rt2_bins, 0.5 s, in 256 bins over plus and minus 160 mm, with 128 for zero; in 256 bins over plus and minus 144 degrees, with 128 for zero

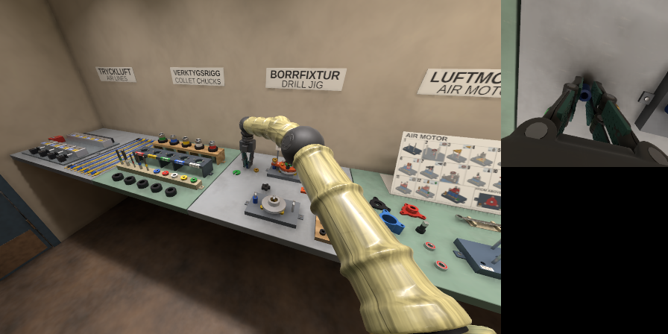R 1025 -26 33, -1 0 -100, -39 -92 0, 17. Base. Head -2 31. Camera 140 -4 535, 86 -4 -51, -4 -100 0

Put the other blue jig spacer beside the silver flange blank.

0 99 115 153 128 128 128 224 128 128 128 128 128
